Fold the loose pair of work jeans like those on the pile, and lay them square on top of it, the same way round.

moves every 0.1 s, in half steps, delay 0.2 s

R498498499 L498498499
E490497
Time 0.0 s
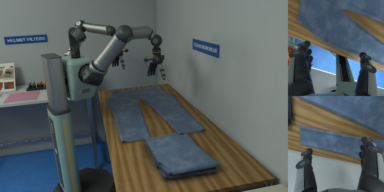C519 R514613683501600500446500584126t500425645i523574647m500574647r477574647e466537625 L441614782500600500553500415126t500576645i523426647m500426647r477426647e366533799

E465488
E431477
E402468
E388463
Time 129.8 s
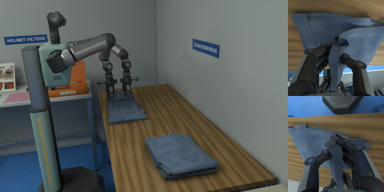C519 R427663728507598483475518595011t500487643i523508645m500515647r477510646e434551680 L458663737500598482525483405011t500510643i523488645m500482647r477488645e410562799

hold
hold
hold
L501496496
hold
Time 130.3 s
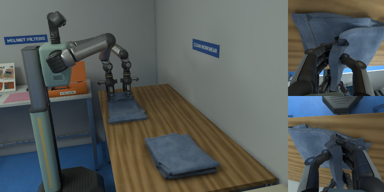C519 R427663728507598484475518595011t500487643i523508645m500515647r477510646e434551680 L458663736500598482525483405011t500510643i523488645m500482647r477488645e411562799

hold
hold
L498498500
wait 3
R499498496 L499498496 B500501500
R500498492 L499498494 B500502500
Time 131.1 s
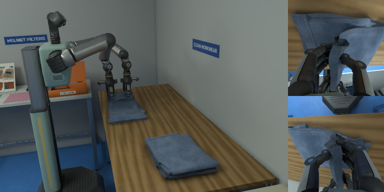C519 R427663728507598484475518595011t500487643i523508645m500515647r477510646e434551680 L458663736500598482525483405011t500510643i523488645m500482647r477488645e411562798

R500498490 L500496490 B500504500
R498498487 L500496488 B500506500
R499498485 L501498486 B500508500
R501498484 L501498484 B500509500
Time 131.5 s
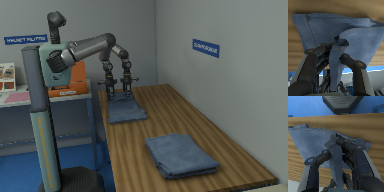C519 R427663728507598484475518595011t500487643i523508645m500515647r477510646e435551680 L458663736500598482525483405011t500510643i523488645m500482647r477488645e411562798

R502498480 L502498480 B500510500
R503498476 L501498476 B500511500
R501498474 L501496474 B500512500
R502498472 L503496474 B501513500
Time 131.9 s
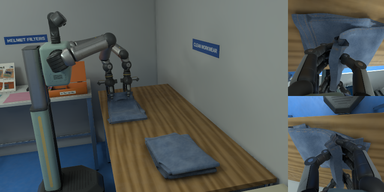C519 R427663728507598484475518595011t500487643i523508645m500515647r477510646e436550680 L458663736500598482525483405011t500510643i523488645m500482647r477488645e412562800

R504498470 L504498472 B501514500
R504498470e507494477 L504498470 B500516500
R504498470e504492478 L504498470 B500516500
R502498470e507496475 L502496470 B500516500
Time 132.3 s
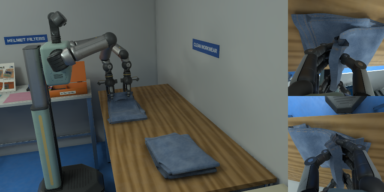C519 R427663728507598484475517595011t500487643i523508645m500515647r477510646e436550681 L458663736500598482525483405011t500510643i523488645m500482647r477488645e413563801

R503498466e508496473 L502498468 B500516500
R505498466 L505498466 B500517500
R504498468 L504498468 B501516500
R502498468 L504498468 B501516500
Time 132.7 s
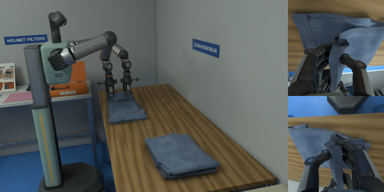C519 R427663728507598484475518595011t500487643i523508645m500515647r477510646e436548682 L458663736500598482525483405011t500510643i523488645m500482647r477488645e414563802

R502498470 L504498470 B500516500
R504498470 L504496472 B500515500
R502498472 L501496474 B500514500
R501498474 L501498474 B500513500
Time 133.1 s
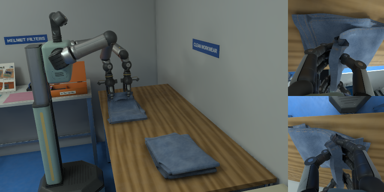C519 R427663728507598484475517595011t500487643i523508645m500515647r477510646e436547683 L458663736499598482525483405011t500510643i523488645m500482647r477488645e414564803

R503500476 L503498474 B500513500
R502498478 L502498478 B500511500
R500498482 L502498482 B500510500
R499498484 L501498484 B500509500
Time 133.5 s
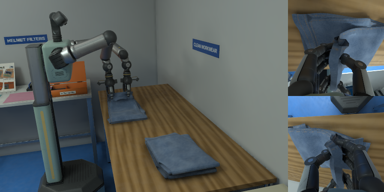C519 R427663728507598484475517595011t500487643i523508645m500515647r477510646e436547684 L458663736500598482525483405011t500510643i523488645m500482647r477488645e415565804

R501498486 L501496486 B501507500
R500498490 L500498492 B501505500
R500498492 L499498494 B500504500
Re498496500 L499498496
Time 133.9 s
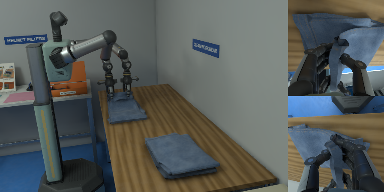C519 R427663728507598484475518595011t500487643i523508645m500515647r477510646e436547684 L458663737500598482525483405011t500510643i523488645m500482647r477487645e415565804

hold
hold
hold
hold
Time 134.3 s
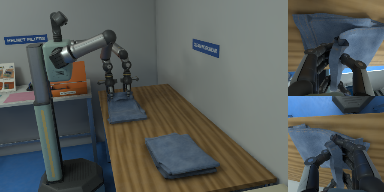C519 R427663728507598484475518595011t500487643i523508645m500515647r477510646e435546685 L458663737500598482525483405011t500510643i523488645m500482647r477488645e415565804

hold
hold
hold
hold
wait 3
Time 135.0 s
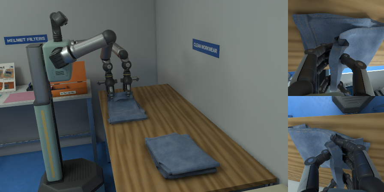C519 R427663728507598484475518595011t500487643i523508645m500515647r477510646e435546685 L458663737500598482525483405011t500510643i523488645m500482647r477488645e415565804

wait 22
L498498502
R497504505496500499500 L495504505496500499500
R493510513490500498500 L494510511492500498500
R492518521486500497500 L492518521486500497500
R490524527482500496500 L490524527482500496500
R490528529480500496500 L488526528480500496500
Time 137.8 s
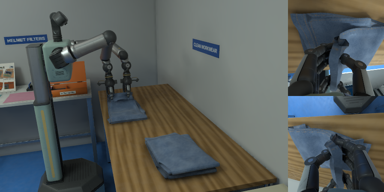C519 R426665730508597478475523594011t500487643i523508645m500515647r477510646e435548692 L458666738501597477525477406011t500510643i523488645m500482647r477488645e414568810

R490528527480500496500t500518491 L489526526480500496500
R489526524482500496500 L489526526480500498500
R489526522482500496500 L489526524480500498500
R491528523480500496500 L489526522480498496500
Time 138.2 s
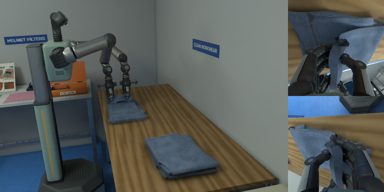C519 R425671735510593466476536590011t500487643i523508645m500515647r477509646e432553706 L456671743503593465524465410010t500510643i523489645m500482647r477488645e411573821

R491528525480498496500 L489528524480498496500
R490528527482498496500 L490528527482500496500
R491526525483500494500 L491526523482500496500
R492522517487500495500e480554537 L492520517484500497500
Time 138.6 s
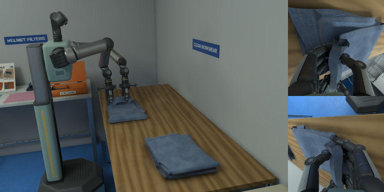C519 R423678741513586451477550583011t500487643i523508645m500515647r477509646e424564726 L454678749506587450523450416010t500510643i523489645m500482647r477488645e403583836

R494514509492500498500e498552512 L491514513488500498500
Re502530500 L495506505
R498502498
hold
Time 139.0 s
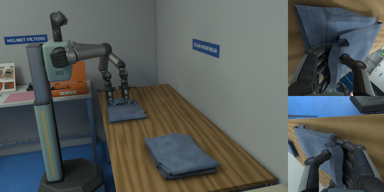C519 R422681744514582445478557579011t500487643i523508645m500515647r477509645e421572731 L453682752508582443522443421010t500510643i523489645m500482647r477488645e399587841

L498498500
hold
hold
hold
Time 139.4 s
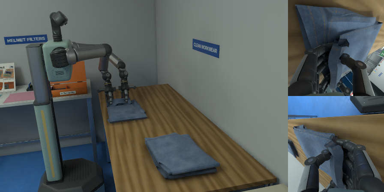C519 R422682744514582445478557579011t500487643i523508645m500515647r477509645e421573731 L453682752508582443522443421010t500510643i523489645m500482647r477488645e399587841

R498498500t500517492i500493497r500492497 L498496498502500500500t500484492
R497498504502500500500t500515493i500494497m500488496r500493497 L498496500506500501500t500487494i500505498m500510497r500506498
R495496503504500501500t500511495i500497498m500491497r500496498 L498494500508500502500t500491497i500503499m500508498r500504499
R496496501506500501500t500503499i500503500m500497499r500502500e503486495 L498494500506500501500t500493497i500502499m500507498r500503499
R498496502508500502500t500495502i500508502m500502500r500507501e506484491 L498496500506500501500t500496498i500501500m500506498r500501499
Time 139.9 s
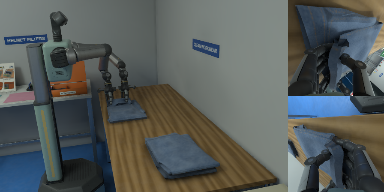C519 R422681744514583446478556580011t500487643i523508645m500515647r477509645e421573731 L453682752508583444523444420010t500510643i523489645m500482647r477488645e400586840

R498496502m500501500e506490493 L498496502506500501500t500502500i500498501m500504499r500499500
R498496502506500499500t500492501i500510501m500504499r500509500 L497496504508500502500t500510502i500493502m500499500r500494501
R497498504506498499500t500496501i500504500m500500499r500504500 L497496504508500502500t500507502i500496501m500501500r500497501
R497498504506500501500t500494500i500505500m500504499r500505500 L497496504506500501500t500509501i500493500m500498499r500494500
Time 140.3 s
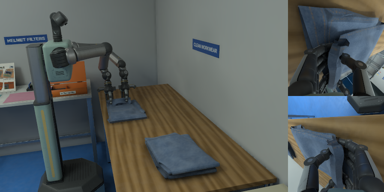C519 R422681745513585449477553582017t500483645i523515647m500518647r477515647e422571729 L453681753507585448523448418012t500512643i523487646m500482647r477486646e401585839

R497498504506500501500i500501500m500502500r500501500 L497496504506500501500t500505501i500498500m500500499r500498500
R497496504506500501500t500493500i500504500m500504500r500504500 L497498504506500501500t500508500i500496500m500496499r500496500
R497498504508500502500t500493500i500506500m500506500r500506500 L497498504508500502500t500509500i500494500m500493500r500494500
R497498505510500502500t500496500 L497498505510500502500t500507500i500493500m500493500r500493500
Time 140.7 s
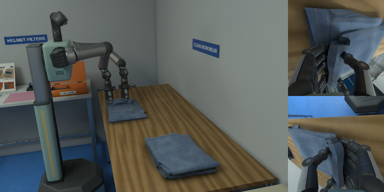C519 R421681746513587453476549584026t500477645i523520647m500521646r477520647e423570727 L452681754506588452524452415022t500521645i523481647m500481647r477481646e402583838

R496498509512500502500 L496496507512500502500t500504500
R495498513514500503500 L495498513514500503500t500501500
R492500517514500503500 L492500519516500503500
R492500521514500503500 L491500523514500501500
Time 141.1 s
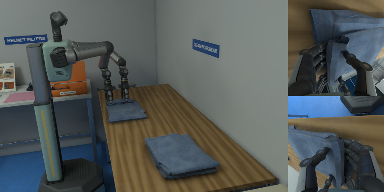C519 R421681749512591460476542588037t500472645i523526647m500526646r477526647e426568723 L452680757504591459525460412037t500528645i523474647m500474646r477474647e404580835

R491500525514500503500 L491498525514500501500
R490500527514500503500 L492500527514500503500
R490502527514500503500 L492500527514500503500
R493500525514500501500 L492500527514500503500
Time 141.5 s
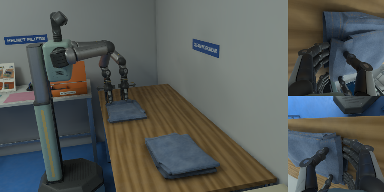C519 R419681754510594468475533591037t500472645i523526647m500526646r477526647e427568721 L450681762503595468525468409037t500528645i523474647m500474646r477473647e404577835

R493500525514500501500 L491500525516500503500
R491500525514500503500 L491500523516500503500
R492500521514500503500 L494500521514500503500
R494500517516500503500t500501499 L494498517514500503500
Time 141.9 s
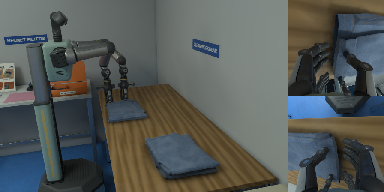C519 R418681760509597478474523594037t500471645i523526647m500526646r477526647e429568719 L449681768501598478526479406038t500529645i523474647m500474646r477473647e405575833

R496500511514500503500t500500499i500502500m500501500r500501500 L495498513514500503500t500500499i500499500m500499500r500499500
R496492507512500502500 L496492509512500502500
R496484507510500502500t500499500m500502500r500502500 L496484507508500502500t500500499i500498500m500498500r500498500
R496472507508500502500t500498500i500502500r500502500e505480485 L496472507508500502500t500500499i500498500m500498500
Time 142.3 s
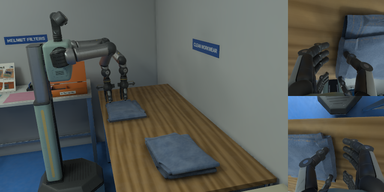C519 R417682764506599489474512596038t500471645i523527647m500527646r477526647e431569714 L448681772498599489526490404039t500530645i523473647m500473646r477473647e407572829

R495462505506500501500m500502500r500502500e503472486 L494462507508500502500t500501500i500497500m500498500r500498500
R497452504506500501500t500498500i500502500m500502500r500502500 L497452504508500500500m500498500r500498500
R498448502506500501500 L498446502508502500500t500502501i500498500m500498500r500498500
R500442500508500502500t500498500i500502500m500502500r500502500 L498442500508502502500t500502500i500498500m500498500r500498500
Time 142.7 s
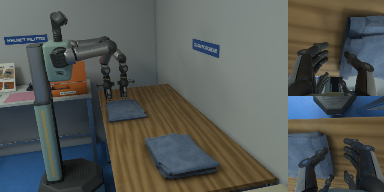C519 R416676766505600494474507596041t500470645i523529647m500528647r477528647e432565712 L447676774497600494526495404041t500530644i523472647m500472646r477471647e407568828

R498444500508500502500r500502500 L498444500506500501500t500502500
R498464500 L498464498
hold
hold
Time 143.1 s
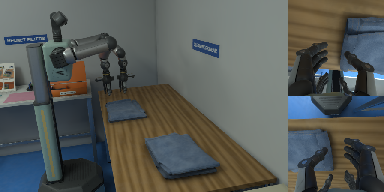C519 R416665767504600500474501596044t500468645i523530647m500530647r477530647e434558706 L447664775497600499526500403045t500532645i523469647m500470646r477469647e407561827

hold
hold
hold
hold
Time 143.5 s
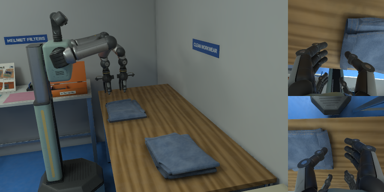C519 R416663767504600500474501596045t500468645i523531647m500531647r477531647e434557705 L447663775497600499526500403046t500533645i523469647m500469646r477469647e407560827

R496500497 L497498495
hold
hold
R498498498
hold
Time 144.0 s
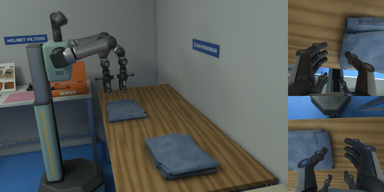C519 R416664767504600500474501596045t500468645i523531647m500531647r477531647e434557705 L447663774497600499526500403046t500533645i523469647m500469646r477469647e407560827

R500498490500496500500t500499500i500501500m500501500r500501500 L498498498502496500500t500501500i500499500m500499500r500499500
R502498478500490500500 L499498496502492500500e504498491
R506498462500482500500t500497500i500503500m500503500r500503500 L500498492500486498500t500503500i500497500m500497500r500497500e504500493
R507498446500474500500 L498498487500478498500t500502500e503504495
R508500438500470500500t500497500i500503500m500503500r500503500 L497500485500474498500t500503500i500497500m500497500r500497500
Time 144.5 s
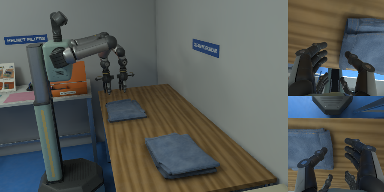C519 R416663764504600500469501595046t500467645i523531647m500531647r477532647e434557704 L447663774497600500530501405047t500533645i523468647m500469646r477469647e407560826

R508500438500468500500t500497500i500503500m500503500r500503500e509486447 L497500485502474498500t500503500i500497500m500497500r500497500
R508498440500468500500t500497500m500503500e504482452 L497498485502474498500t500503500i500497500m500497500r500497500
R508498440498468500500t500496500i500503500m500503500r500503500 L497496483501474496500t500503500i500497500m500497500r500497500
R507498444498468500500m500503500 L495498483501472496500t500503500m500497500r500497500
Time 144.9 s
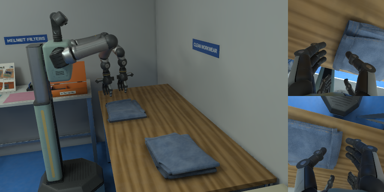C519 R419664750504600501445501584053t500464645i523535647m500535646r477535647e437553690 L447663771498600500550501413054t500536645i523465647m500465646r477465647e408561825

R507498446498470500500t500496500i500504500m500504500r500504500 L495498483500470498500t500504500i500497500m500496500r500497500
R507500446498470500500m500503500r500503500 L494500480500470498500r500497500
R507500446498470498500t500496500i500504500m500504500r500504500 L490500480499470496500t500504500i500496500m500496500r500496500
R506500448498470498500m500502500r500502500 L486500479499470496500m500498500r500497500e504502493
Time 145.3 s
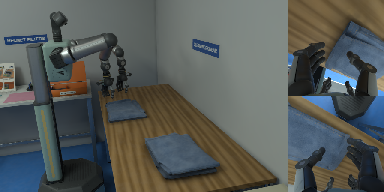C519 R421663739504600500429503571059t500461645i523537647m500538646r477538647e437551682 L447663768500600500565500424059t500539645i523463647m500462646r477462647e408562824

R506502450498470498500t500496500i500504500m500504500r500504500 L484500478498468498500t500504500i500496500m500496500r500496500e506492483
R506502450498472498500i500502500m500502500r500502500 L482502476498468498500m500498500r500498500e506494481
R508502451498472498500t500496500i500504500m500504500r500504500 L481504474499468496500t500504500i500496500m500496500r500496500e505502487
R508502451498470498500i500502500m500502500 L477504475499468496500i500498500m500498500r500498500
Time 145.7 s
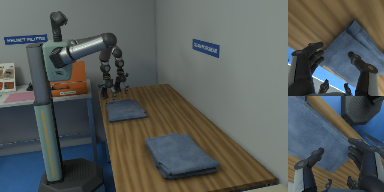C519 R423664728506600501415505553065t500458645i523541647m500541646r477541647e437549672 L444663763502600500581498442066t500542645i523459647m500459646r477459647e409562822

R505502454498470498500t500495500i500504500m500504500r500504500 L475504472498468498500t500504500i500496500m500496500r500496500
R505504454496472497500t500497500i500502500m500502500r500502500e496514450 L471504472498468498500i500498500r500498500
R507504455496472497500t500495500i500505500m500505500r500504500e496528440 L470504469501468496500t500504500i500496500m500496500r500496500e508506479
R505506454498470498500t500498500i500502500m500502500r500502500e492528439 L468506469501468496500i500498500m500498500r500498500e510500473
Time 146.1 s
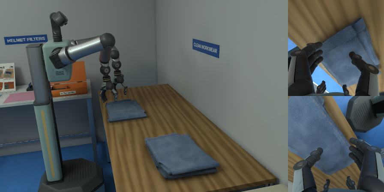C519 R425665718507600501406507532072t500454645i523544647m500544646r477544647e436549661 L440665757505600500593495464072t500546645i523456647m500456646r477456647e410564820

R505506454498470498500t500496500i500505500m500505500r500505500e489522443 L466506467498468498500t500505500i500495500m500496500r500495500
R505504456498470498500t500498500i500502500m500502500r500502500e486528440 L464506466498468498500t500502500i500498500m500498500r500498500
R506504460498472498500t500495500i500505500m500505500r500505500e484536438 L462506466498468498500t500504500i500495500m500495500r500495500e507508467
R506506460498472498500t500498500i500502499m500502500r500502500e481530443 L462506466499468496500t500502500i500498500m500498500r500498500e508502463
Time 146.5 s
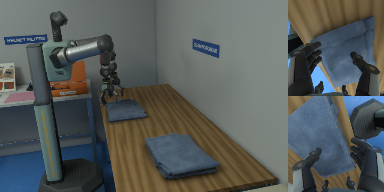C519 R427666707509600501401509510079t500451645i523548647m500548647r477548647e434554648 L433666749507600501599493487079t500549645i523452647m500452646r477452647e412564815

R504506458496470497500t500495500i500504499m500504500r500505500e479518451 L461506463499468496500t500505500i500495500m500495500r500495500e508498459
R503504464498474498500t500498500i500502500m500502500r500502500e480510459 L464506468498472498500t500502500i500499500m500499500r500499500e506498462
R503504476498480498500t500496500i500504500m500504500r500504500 L470504476500478498500t500504500i500496500m500496500r500496500
R500502488498488500500r500502500 L480502486500486498500i500498500
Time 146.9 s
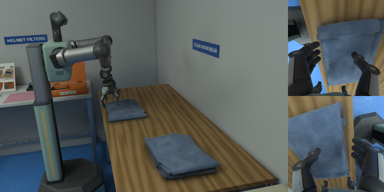C519 R429668698510599502401510488086t500448645i523551646m500551647r477551647e430560635 L425668741509600502599490511086t500552645i523448647m500449647r477449647e414565807

R499500496498494500500m500502500 L491502496r500498500
hold
R498498502500500500500 L498498502
R498498502
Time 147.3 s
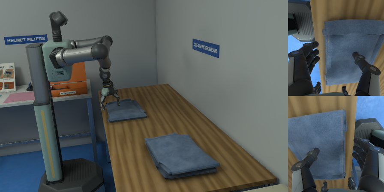C519 R429668695511599502403511480091t500445645i523554647m500554647r477554647e428561631 L422669738510599503598490519091t500555645i523446647m500446647r477446647e415566802

hold
hold
hold
R499498506 L499500506
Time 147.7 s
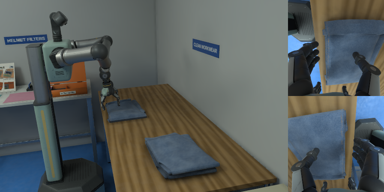C519 R429668695510599502402511481092t500445645i523554647m500554647r477554647e427561631 L422668738510599503598490519092t500555645i523446647m500446647r477446647e415566802

hold
hold
L498498502
hold
hold
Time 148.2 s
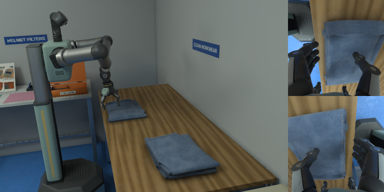C519 R430668696510599502402511481092t500445645i523554647m500554647r477554647e428561631 L422669739510599503598490519092t500555645i523446647m500446647r477446647e415566802

R498504502 L498504502
R500510502 L498512502
R500518502500500498500e503524496 L498520500
R498524502e503538496 L496524499
R498528502e504534499 L496526499498500498500
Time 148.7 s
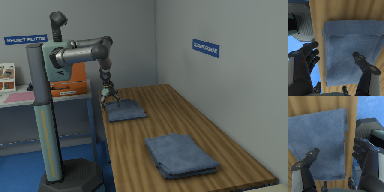C519 R430670696511599502403511480092t500445645i523554647m500554647r477554647e428561631 L422670739510599503598490519092t500555645i523446647m500446647r477446647e415567802

R500528502500500498500e504528501 L498526498
R498526502e505524505 L496526499
R498528502500500498500e504520503 L496528499500500498500
R500526502 L498526500
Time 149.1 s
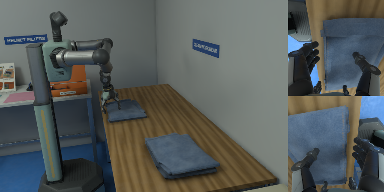C519 R430677696511599502403512481092t500445645i523554647m500554647r477554647e429569631 L422677738511599502597489519092t500555645i523446647m500446647r477446647e416572801

R498526502500500498500 L498528500
R498520502 L498520500
R498514502 L498514500498500498500
R498506502
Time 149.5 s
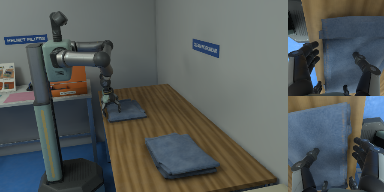C519 R430683696513599503403513481092t500444645i523554647m500554647r477554647e430573632 L422683738512599503597488519092t500555645i523446647m500446647r477446647e416575799

hold
R498500502
hold
L498500502
R498500502
